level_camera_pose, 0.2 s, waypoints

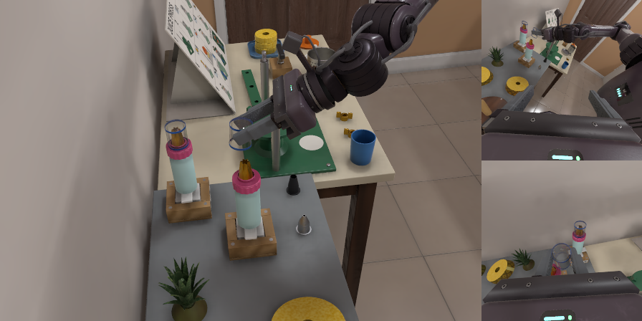R -25 457 615, -86 51 2, 3 0 100, 33. L 247 316 242, -9 50 86, 86 -39 32, 110. Camera 1497, -4 65 76, 100 6 0
R494614404414551502503500600033 L562579311491550586586461532110

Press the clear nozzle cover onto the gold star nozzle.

R495615397413548505506500600025 L562579310
